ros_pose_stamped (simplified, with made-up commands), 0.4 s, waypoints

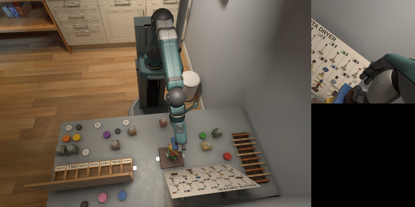R 668 51 360, 2 9 -100, 100 -7 2, 23, tips 22 42 116, 21 82 126, 4 79 125. Base. Camera 896 -116 1115, -50 9 -86, 12 99 3
pose: {position: {x: 0.6685, y: 0.0507, z: 0.3599}, orientation: {x: -0.729, y: -0.683, z: -0.039, w: 0.024}}
gripper: {position: 0.0233}
thumb: {thumb_x: 0.0221, thumb_y: 0.0419, thumb_z: 0.1160}
index: {index_x: 0.0206, index_y: 0.0818, index_z: 0.1261}
middle: {middle_x: 0.0044, middle_y: 0.0786, middle_z: 0.1252}
base: {forward: 0.0000, left: 0.0000, turn_left: 0.000}

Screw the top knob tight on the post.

pose: {position: {x: 0.6622, y: 0.0491, z: 0.3508}, orientation: {x: -0.728, y: -0.684, z: -0.032, w: 0.028}}
gripper: {position: 0.0786}
thumb: {thumb_x: 0.0098, thumb_y: -0.0070, thumb_z: 0.1215}
index: {index_x: 0.0210, index_y: 0.0811, index_z: 0.1256}
middle: {middle_x: 0.0043, middle_y: 0.0809, middle_z: 0.1255}
